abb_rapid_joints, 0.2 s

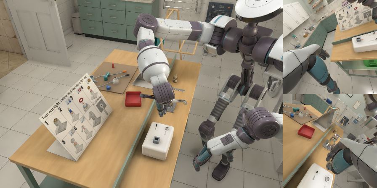R joints 132 31 -116 97 -59 102 31, 631 -149 165, 1 2 -100, -87 -48 -2, 4, tips 22 46 152, 33 70 154, 8 70 154. L joints 96 57 -61 107 75 -69 13, 753 229 231, 0 0 -100, -83 56 0, 119, tips 22 14 152, 30 -130 154, 6 -130 154. Torso joints 446. Base. Camera 1320 396 985, -55 -56 -62, -72 70 0
T_ROB_R: MoveAbsJ [131.8,30.8,-115.8,96.8,-59.4,101.8,30.7], vmax, fine, tool0;
T_ROB_R: g_MoveTo 3.9;
T_ROB_R: Set_thumb [21.7,45.6,152.4];
T_ROB_R: Set_index [33.3,69.9,154.1];
T_ROB_R: Set_middle [8.5,69.9,153.9];
T_ROB_L: MoveAbsJ [96.4,56.9,-60.6,106.8,74.9,-68.7,12.6], vmax, fine, tool0;
T_ROB_L: g_MoveTo 119.0;
T_ROB_L: Set_thumb [21.5,13.6,151.9];
T_ROB_L: Set_index [29.9,-129.6,153.6];
T_ROB_L: Set_middle [5.8,-130.2,154.5];
Set_torso [445.9];
Set_base [0.0,0.0,0.0];

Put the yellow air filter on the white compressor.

T_ROB_R: MoveAbsJ [128.4,27.3,-115.3,93.3,-57.7,98.1,35.1], vmax, fine, tool0;
T_ROB_R: g_MoveTo 0.0;
T_ROB_R: Set_thumb [23.3,57.0,149.4];
T_ROB_R: Set_index [31.8,63.1,151.6];
T_ROB_R: Set_middle [8.1,65.1,151.3];
T_ROB_L: MoveAbsJ [96.4,56.9,-61.0,106.8,74.9,-68.4,12.6], vmax, fine, tool0;
Set_torso [447.5];
Set_base [0.0,-0.1,0.0];
